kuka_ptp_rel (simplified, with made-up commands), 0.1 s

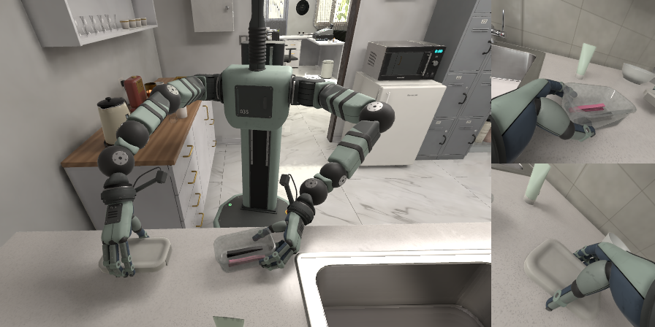R joints 102 8 46 29 26 -32 -44, 755 -141 50, 6 20 -98, 98 20 10, 78, tips 13 -8 104, 17 82 105, 3 83 105, -10 83 102. L joints 95 41 58 88 -8 18 -6, 677 111 24, 37 -83 -41, -92 -40 -3, 56, tips 12 -4 105, 20 -74 105, 5 -73 105, -9 -34 50. Torso joints 603. Camera 1025 154 486, -82 -17 -55, -20 98 -2

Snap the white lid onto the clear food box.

R: PTP_REL {A1 2.33, A2 0.16, A3 0.65, A4 2.69, A5 1.45, A6 0.78, A7 0.49}
R: GRIP(63.0)
L: PTP_REL {A1 0.08, A2 -0.97, A3 0.12, A4 -0.57, A5 0.25, A6 -0.54, A7 0.25}
L: GRIP(41.8)
